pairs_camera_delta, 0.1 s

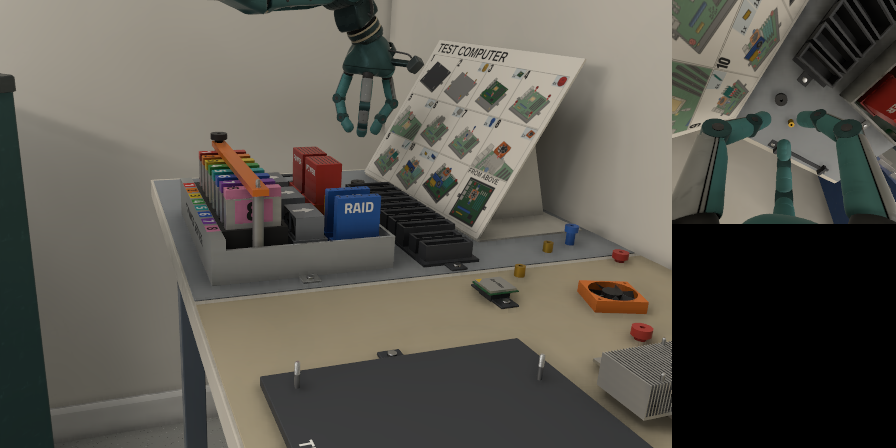R 48 -178 1215, -10 95 29, -88 5 -47, 36, tips 0 -26 152, 23 13 153, -23 13 153. Base. Camera 331, 3 -95 -32

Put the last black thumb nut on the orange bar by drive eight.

position x=-1 y=+22 z=+7 grip=-1 thumb thumb_x=+0 thumb_y=+0 thumb_z=+0 index index_x=+1 index_y=+0 index_z=+0 middle middle_x=+0 middle_y=+0 middle_z=+0 | base forward=+0 left=+0 turn_left=+0.0
